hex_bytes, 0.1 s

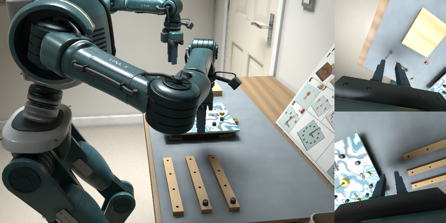R 91 418 825, 1 100 1, -1 1 -100, 23. L 21 377 1338, 0 100 0, 37 0 -93, 28. Base. Camera 498, 0 41 91, 100 0 0

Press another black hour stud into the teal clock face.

84D92880C807802820C9F800800800800800800BF7800800800
